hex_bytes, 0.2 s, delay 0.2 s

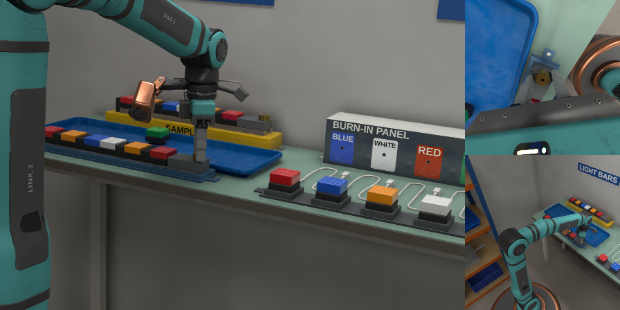R -51 398 1468, 0 100 0, 14 0 -99, 36. Camera 453, 1 26 97, 100 -5 0

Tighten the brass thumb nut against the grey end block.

80580880080980978CDD3
